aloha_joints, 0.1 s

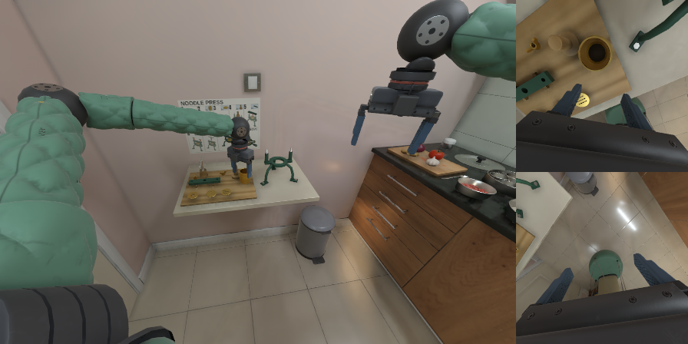R joints 112 39 -84 115 114 -100 79, 616 -80 362, 0 0 -100, 0 -100 0, 110. L joints 119 60 -126 111 99 -75 38, 716 375 97, 0 0 -100, -14 -99 0, 72. Torso joints 565. Camera 143 38 534, 76 34 -55, 41 -91 0
[2.080, 1.044, -2.200, 1.943, 1.733, -1.310, 0.661, 0.65, 1.952, 0.684, -1.466, 2.013, 1.984, -1.746, 1.383, 1.00, 0.565]

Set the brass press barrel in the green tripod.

[2.031, 1.042, -2.139, 1.906, 1.726, -1.344, 0.736, 0.65, 1.952, 0.684, -1.467, 2.013, 1.984, -1.746, 1.382, 1.00, 0.565]
